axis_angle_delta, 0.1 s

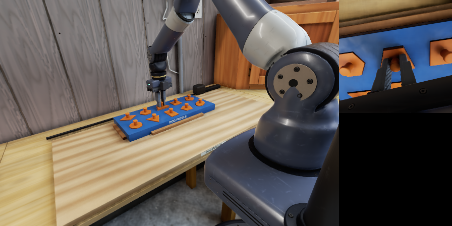R 594 31 68, 0 1 -100, 15 -99 -1, 17. Base. Camera -75 392 372, 78 -47 -42, -54 -84 -6

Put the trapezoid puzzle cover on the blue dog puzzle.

position: 0.0 0.0 -0.4; gripper: 1.3
base: 0.0 0.0 0.0
